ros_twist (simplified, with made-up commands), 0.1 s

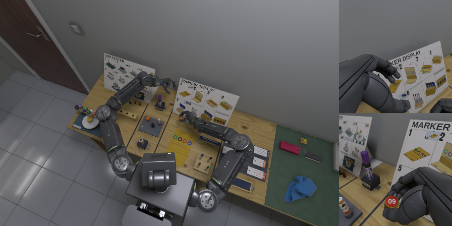R 534 54 166, -16 62 -77, 97 25 0, 18, tips 13 20 105, 20 51 105, 5 52 106, -9 35 48, -18 34 44. L 612 151 350, -17 -62 -77, -97 26 0, 41, tips 13 -13 105, 20 -66 106, 5 -66 105, -9 -34 55, -18 -32 50. Base. Camera -20 -71 1382, 41 16 -90, 35 -94 0

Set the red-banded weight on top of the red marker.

right_twist: {linear: {x: 0.000, y: 0.000, z: 0.000}, angular: {x: 0.00, y: 0.00, z: 0.00}}
right_gripper: {position: 0.003}
right_thumb: {thumb_x: 0.000, thumb_y: 0.000, thumb_z: 0.000}
right_index: {index_x: 0.000, index_y: 0.000, index_z: 0.000}
right_middle: {middle_x: 0.000, middle_y: 0.000, middle_z: 0.000}
right_ring: {ring_x: 0.000, ring_y: 0.000, ring_z: 0.000}
right_little: {little_x: 0.000, little_y: 0.000, little_z: 0.000}
left_twist: {linear: {x: -0.002, y: 0.005, z: 0.001}, angular: {x: 0.00, y: 0.00, z: 0.00}}
left_gripper: {position: 0.041}
left_thumb: {thumb_x: 0.000, thumb_y: 0.000, thumb_z: 0.000}
left_index: {index_x: 0.000, index_y: 0.000, index_z: 0.000}
left_middle: {middle_x: 0.000, middle_y: 0.000, middle_z: 0.000}
left_ring: {ring_x: 0.000, ring_y: 0.000, ring_z: 0.000}
left_little: {little_x: 0.000, little_y: 0.000, little_z: 0.000}
cmd_vel: {linear: {x: -0.040, y: 0.127}, angular: {z: 0.00}}
